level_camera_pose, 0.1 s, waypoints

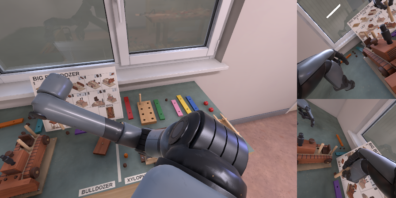R -387 442 377, -4 100 4, -88 -6 47, 1, tips 17 38 123, 24 57 124, 6 54 124, -13 42 57. L -651 511 180, -8 94 33, 24 34 -91, 35, tips 17 -11 123, 27 -81 125, 6 -44 75, -13 -41 67. Base. Head -58 42. Camera 637, 0 67 74, 100 0 0
R403610344496600504412494547001t500500500i500500500m500500500r500500500 L337628295492594533524534409035t500500500i500500500m500500500r500500500 B500500500 E500500

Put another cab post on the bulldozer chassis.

R391610338495600504412493547001t502517493i499489496m500494496 L337628295494594533524533409036t500501500 E501500
